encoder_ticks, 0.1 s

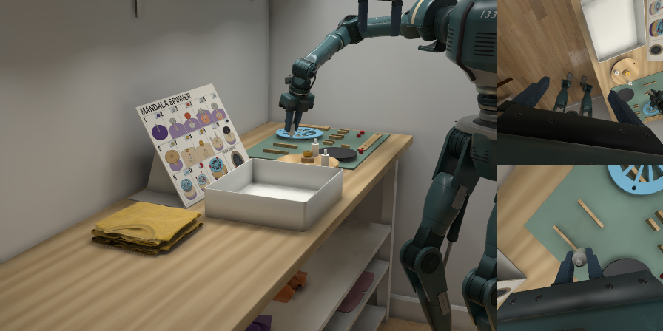R joints 53 78 -75 100 -117 76 113, 389 -495 101, 2 -27 -96, -100 -8 0, 22. L joints 128 9 -110 62 -51 97 -132, 507 51 478, 0 0 -100, 0 -100 0, 110. Torso joints 446. Base. Camera 1766 1500 668, -50 -82 -28, -86 52 0
2654,2941,1190,3188,721,2908,3333,22,3503,2156,793,2755,1463,3153,550,110,446,0,0,2048

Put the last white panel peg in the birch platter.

2671,2841,1215,3158,702,2985,3401,2,3503,2156,793,2755,1463,3153,550,110,446,0,0,2048
